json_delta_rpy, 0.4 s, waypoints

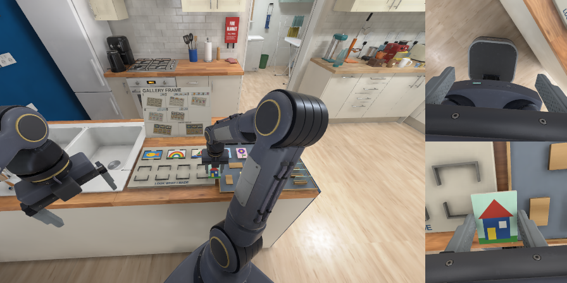R 300 -405 68, 3 0 -100, -74 -67 -2, 55. L 377 -6 281, 0 0 -100, 0 -100 0, 110. Base. Head -50 42. Camera 25 -65 645, 48 -57 -67, -77 -64 0

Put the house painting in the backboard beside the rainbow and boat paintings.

{"right": {"position": {"x": 93.2, "y": 54.7, "z": 5.0}, "rotation": {"roll": 0.6, "pitch": -3.4, "yaw": 0.4}, "grip": 0.41}, "left": {"position": {"x": 0.3, "y": 0.0, "z": -0.1}, "rotation": {"roll": -0.1, "pitch": 0.0, "yaw": 0.0}}, "base": {"forward": 0.1, "left": 0.0, "turn_left": 0.0}, "head": {"pan": 0.1, "tilt": 0.0}}
